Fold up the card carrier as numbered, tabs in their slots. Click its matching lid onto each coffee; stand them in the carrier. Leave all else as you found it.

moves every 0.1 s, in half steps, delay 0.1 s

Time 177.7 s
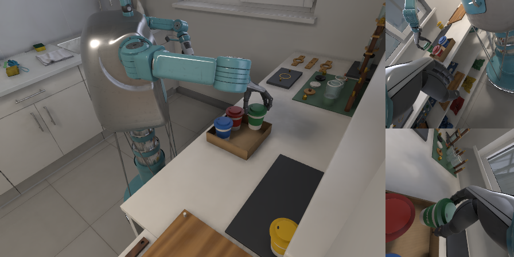C539 R558653464508597475596499526078t516502625i522595626m504594625e522577402 L484646568500600500456500590029t515475624i521431625m504431625e413594621

R498544500e502524511
R498530500
R500516500
hold
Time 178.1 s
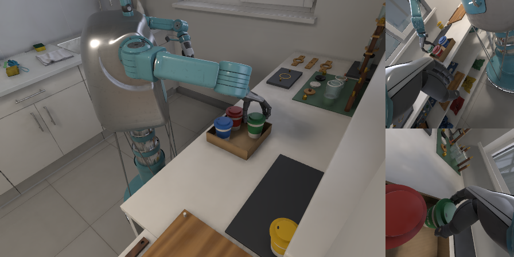C539 R558663464508597475596499526078t516502625i522594626m504594625e523582404 L485646568500600500456500590029t515475624i521431625m504431625e413594621

R500500500
hold
hold
Rt500505500i499497500m500498500
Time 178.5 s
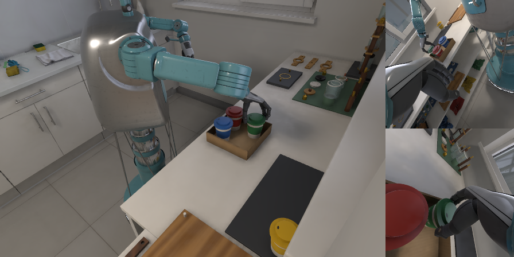C539 R558663464508597476596499526078t515501625i522594626m504594625e523582405 L484646568500600500456500590029t515475624i521431625m504431625e413594621

Rt501500500i500499500m500499500
Rt500499500i500501500m500501500
Rt500499500i500502500m500502500
Rt500498500i500503500m500503500
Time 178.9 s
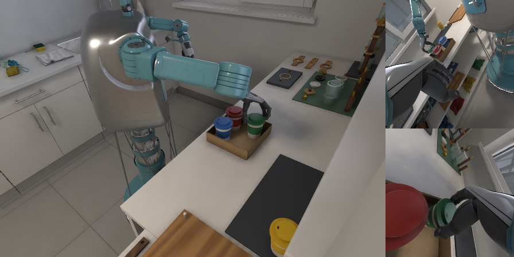C539 R558663464508597476596499526080t516500624i522595626m504595625e523582404 L485646568500600500456500590029t515475624i521431625m504431625e413594621

Rt500498500i500503500m500503500
Rt500493500i500505500m500506500
hold
hold
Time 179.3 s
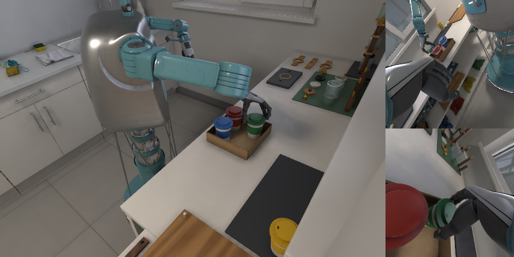C539 R558663464508597476596499526088t516496625i522600626m504599626e523582404 L484646568500600500456500590029t515475624i521431625m504431625e413594621

hold
hold
hold
Re497514495
Re489536486
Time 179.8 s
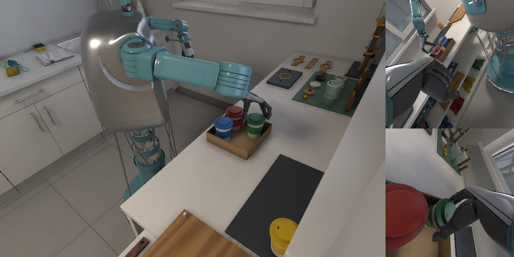C539 R558663464508597476596499526095t516492624i522602626m504602626e523582404 L484646568500600500456500590029t515475624i521431625m504431625e413594621

R500502500e483552480
Re481554482
Re479556484
Re476554487
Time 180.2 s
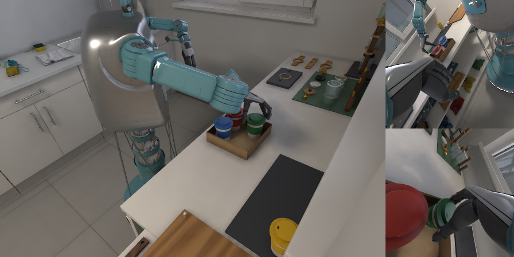C539 R558663464508597476596499526095t516492624i522602626m504602626e520591401 L484646568500600500456500590029t515475624i521431625m504431625e413594621

Re476554489
Re475554493
Re474554497
Re472552499
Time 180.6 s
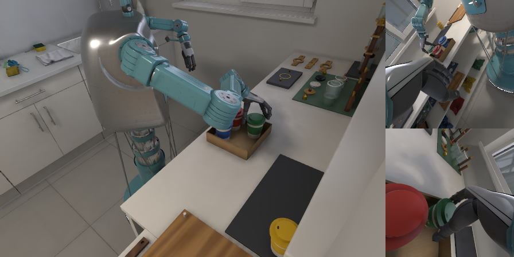C539 R558663464508597476596499526095t516492624i522602626m504602626e515603399 L484646568500600500456500590029t515475624i521431625m504431625e413594621

Re471554503
Re468554506
Re470550508
hold
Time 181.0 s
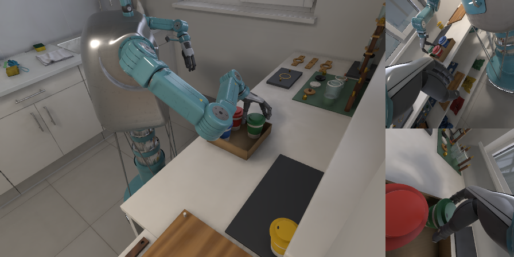C539 R558663464508597476596499526095t516492624i522602626m504602626e509614399 L485646568500600500456500590029t515475624i521431625m504431625e413594621

hold
hold
hold
R499458494t500498500i500502500m500502500
R499424482
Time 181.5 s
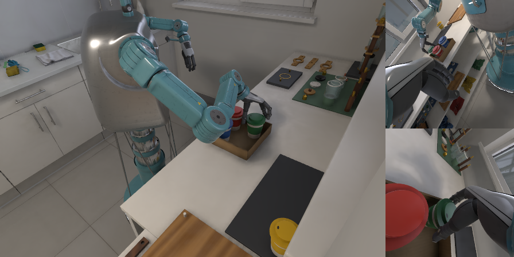C539 R558663464508597476596499526095t516492624i522602626m504602626e507618400 L484646568500600500456500590029t515475624i521431625m504431625e413594621

R496440446
R495478411
R492498393500498500500
R493502391
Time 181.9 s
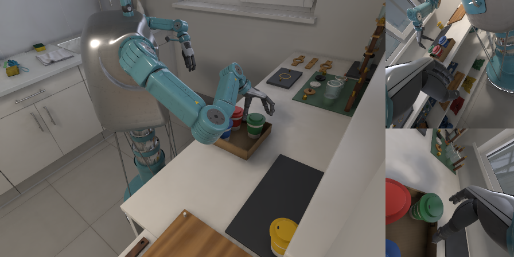C539 R557653454508597476596499526096t516490624i522602625m504604626e504611390 L485646568500600500456500590029t515475624i521431625m504431625e413594621

R492502393
R494502393
R495502391
R493502391500498500500
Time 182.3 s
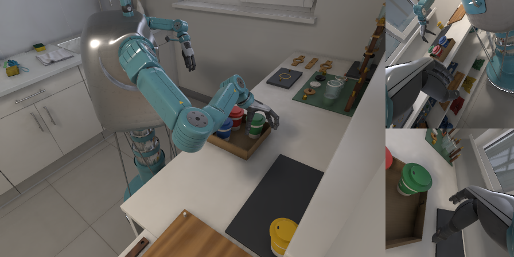C539 R556653431509597476596498527096t515490624i522602626m504604626e492598372 L484646568500600500456500590029t515475624i521431625m504431625e413594621

R493500391
R492500393
R494500393
R494500393
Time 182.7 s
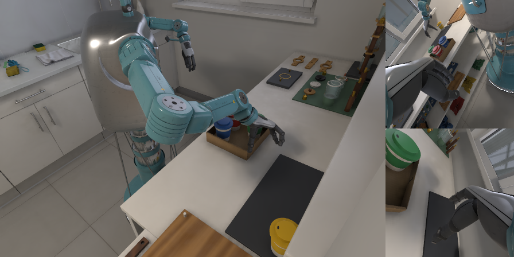C539 R555653410509597476596498528096t515490624i522602626m504604626e480580362 L484646568500600500456500590029t515475624i521431625m504431625e413594621

R495502391500498502500
R493502391
R493500391e478458500
R492500393
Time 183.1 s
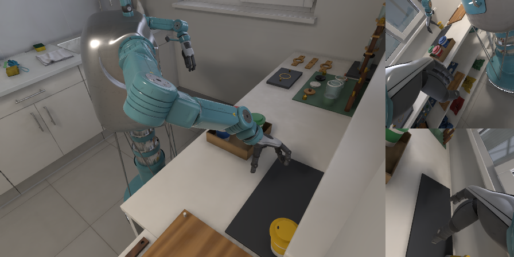C539 R553653385508597476596499529096t516490624i522602626m504604626e473565360 L484646568500600500456500590029t515475624i521431625m504431625e413594621

R494502393500498500500
R492504393
R496500395
R497500400498500498500e546472523
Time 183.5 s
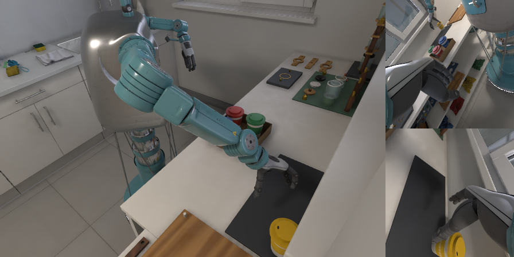C539 R551654361508597476595499530096t515490624i522602626m504604626e473557362 L484646568500600500456500590029t515475624i521431625m504431625e413594621

R495500401e543492519
R491502398500498500500e537512511
R493502429
R497502473
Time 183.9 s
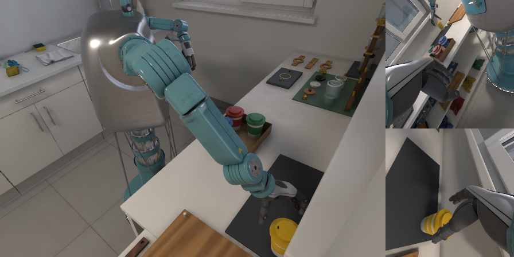C539 R550653340510597476595498531096t515490624i522602626m504604626e483554366 L484646568500600500456500590029t515475624i521431625m504431625e413594621

R501500496
hold
hold
hold
hold
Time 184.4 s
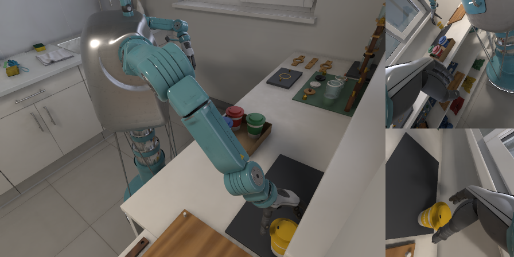C539 R550654336509597476595499531096t515490624i522602626m504604626e484555366 L484646568500600500456500590029t515475624i521431625m504431625e413594621

R500502500
hold
hold
hold
R509518494
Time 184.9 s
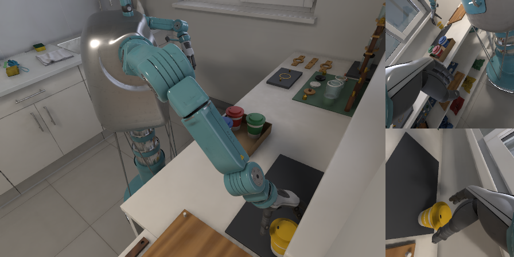C539 R550654336509597476595499531096t515490624i522602626m504604626e484555366 L484646568500600500456500590029t515475624i521431625m504431625e413594621

R516534489
R512538490
R505530495500500500500
R500518500
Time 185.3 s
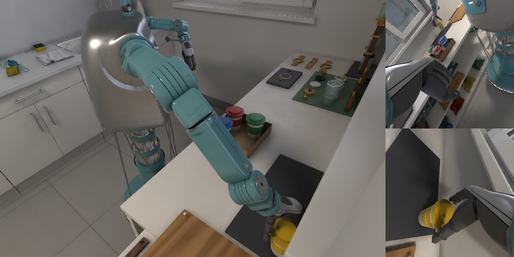C539 R552660335509597476595499531096t515490624i522602626m504604626e485562365 L485646568500600500456500590029t515475624i521431625m504431625e413594621

hold
hold
Rt500505501i499500500m500498500
Rt500510501i500494500m500492500
Rt500513501i500491500m500489500
